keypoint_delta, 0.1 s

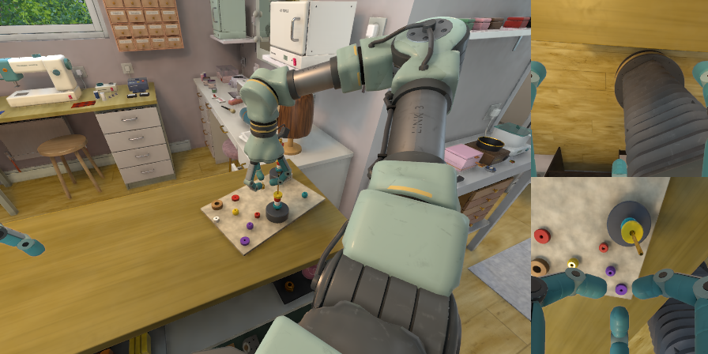R -2 386 499, 1 100 0, 39 0 -92, 26, tips 0 -21 132, 18 11 132, -18 10 132. L -363 271 139, 0 100 0, 55 0 84, 142, tips 0 82 147, 71 -41 147, -71 -41 147. Head -57 36. Camera 533, 0 59 81, 100 0 0

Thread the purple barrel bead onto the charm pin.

R472562481496499503499499495t500499501i501500501m499500501 L500500500
